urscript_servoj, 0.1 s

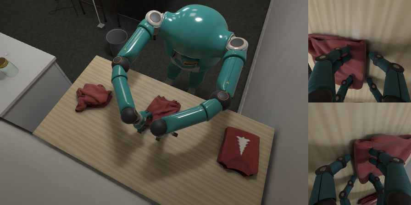R joints 109 35 -60 56 98 -102 -131, 580 -44 26, -31 18 -93, -95 0 31, 43, tips 0 -30 145, 12 30 147, -12 30 147. L joints 119 33 -79 53 -74 101 46, 576 53 28, -31 1 -95, 95 -2 -31, 43, tips 0 31 145, 12 -30 146, -12 -30 146. Torso joints 334. Base. Camera 868 126 950, -41 -18 -90, -43 90 1
servoj([1.9094, 0.6057, -1.0405, 0.9840, 1.7025, -1.7753, -2.2936]) # right
rq_move(168) # right
set_thumb([0.000, -0.030, 0.145]) # right
set_index([0.012, 0.030, 0.147]) # right
set_middle([-0.012, 0.030, 0.147]) # right
servoj([2.0795, 0.5763, -1.3818, 0.9303, -1.2872, 1.7561, 0.8009]) # left
rq_move(167) # left
set_thumb([0.000, 0.031, 0.145]) # left
set_index([0.012, -0.030, 0.146]) # left
set_middle([-0.012, -0.030, 0.146]) # left
set_torso([0.334])
set_base([0.000, 0.000, 0.0000])

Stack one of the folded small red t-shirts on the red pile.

servoj([1.9054, 0.6005, -1.0423, 0.9749, 1.6996, -1.7729, -2.3009]) # right
rq_move(165) # right
set_thumb([0.000, -0.031, 0.145]) # right
set_middle([-0.012, 0.031, 0.146]) # right
servoj([2.0755, 0.5707, -1.3840, 0.9208, -1.2890, 1.7546, 0.7949]) # left
set_middle([-0.012, -0.030, 0.147]) # left
